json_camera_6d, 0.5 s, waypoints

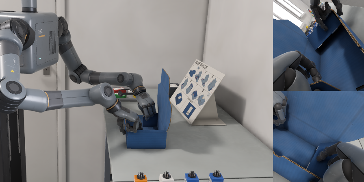R -33 173 1385, -2 90 44, 100 -2 8, 26, tips 23 29 122, 28 99 124, 6 44 74, -13 40 66. L 59 141 1589, 27 95 14, -33 -5 94, 0, tips 14 -31 107, 24 -45 106, 6 -46 62, -14 -43 56. Base. Camera 600, 5 -96 -27
{"right": {"position": [-0.033, 0.173, 1.385], "rotation": [-0.077, -0.440, 0.895, 0.997, -0.018, 0.077], "gripper": 0.026, "thumb": [0.023, 0.029, 0.122], "index": [0.028, 0.099, 0.124], "middle": [0.006, 0.044, 0.074], "ring": [-0.013, 0.040, 0.066]}, "left": {"position": [0.059, 0.141, 1.589], "rotation": [-0.904, 0.305, -0.300, -0.330, -0.048, 0.943], "gripper": 0.000, "thumb": [0.014, -0.031, 0.107], "index": [0.024, -0.045, 0.106], "middle": [0.006, -0.046, 0.062], "ring": [-0.014, -0.043, 0.056]}, "base": [0.000, 0.000, 0.000]}

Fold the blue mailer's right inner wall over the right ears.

{"right": {"position": [-0.032, 0.186, 1.391], "rotation": [-0.073, -0.444, 0.893, 0.996, 0.005, 0.084], "gripper": 0.022, "thumb": [0.023, 0.032, 0.123], "index": [0.028, 0.097, 0.124], "middle": [0.006, 0.044, 0.074], "ring": [-0.013, 0.040, 0.066]}, "left": {"position": [0.058, 0.152, 1.593], "rotation": [-0.908, 0.292, -0.299, -0.327, -0.051, 0.944], "gripper": 0.000, "thumb": [0.016, -0.038, 0.105], "index": [0.023, -0.038, 0.101], "middle": [0.006, -0.045, 0.063], "ring": [-0.013, -0.043, 0.056]}, "base": [0.000, 0.000, 0.001]}
